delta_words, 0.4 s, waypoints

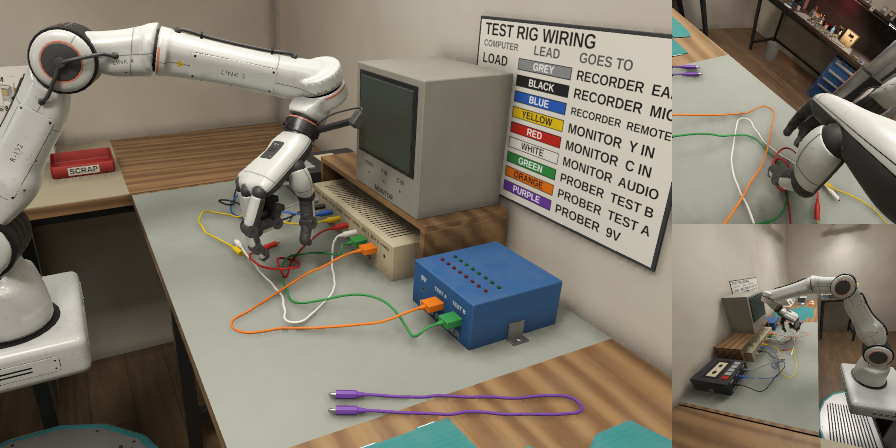R -91 439 908, 11 99 -9, -78 3 -62, 42, tips 21 23 172, 21 110 173, 9 62 105, -14 58 94, -31 56 84. Base. Camera 519, 0 40 92, 100 0 0

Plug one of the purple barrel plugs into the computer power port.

R right 1 up 1 near 3 tipaway 9 ccw 9 tipleft 5 close 19t502513483i502485484m500500500r500500499l501500499
